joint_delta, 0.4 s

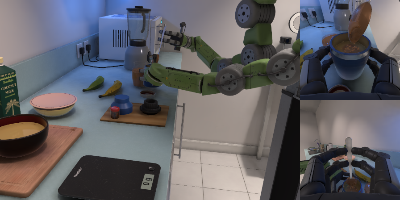R joints 79 -20 67 61 151 -124 66, 377 -480 265, 87 43 23, 45 -89 -3, 7, tips 18 -12 130, 18 11 130, -18 10 131, -18 -11 131. L joints -47 36 18 36 88 -63 28, 422 -457 78, -16 -95 -27, -99 17 0, 76, tips 19 46 146, 18 -46 146, -18 -47 147, -18 48 147. Torso joints 715. Base. Camera 745 843 437, -22 -91 -34, -97 22 4

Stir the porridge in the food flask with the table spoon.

R390511581554242477618493t500502499i500494496m500496498r500505496 L500499502501499499502485t500469495i500548486m500548487r500451487 B500500500
